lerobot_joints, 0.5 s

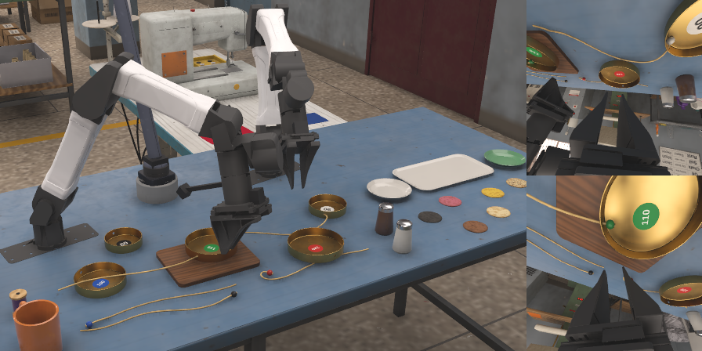R joints 42 27 86 55 103 10, 376 -59 57, 30 -3 -95, -47 86 -18, 27. L joints 27 -21 130 32 90 1, 326 166 111, 57 -28 -78, 43 90 -1, 22. Camera 1367 -749 782, -71 56 -43, 61 79 1
{"right_j1.pos": 41.7, "right_j2.pos": 26.8, "right_j3.pos": 85.7, "right_j4.pos": 55.4, "right_j5.pos": 103.0, "right_j6.pos": 10.4, "right_grip.pos": 36, "left_j1.pos": 26.7, "left_j2.pos": -20.6, "left_j3.pos": 129.8, "left_j4.pos": 31.8, "left_j5.pos": 90.2, "left_j6.pos": 1.4, "left_grip.pos": 29}

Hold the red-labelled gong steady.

{"right_j1.pos": 49.6, "right_j2.pos": 42.5, "right_j3.pos": 63.8, "right_j4.pos": 53.6, "right_j5.pos": 112.6, "right_j6.pos": 33.1, "right_grip.pos": 36, "left_j1.pos": 6.0, "left_j2.pos": -36.3, "left_j3.pos": 135.4, "left_j4.pos": 36.5, "left_j5.pos": 88.1, "left_j6.pos": 1.2, "left_grip.pos": 29}
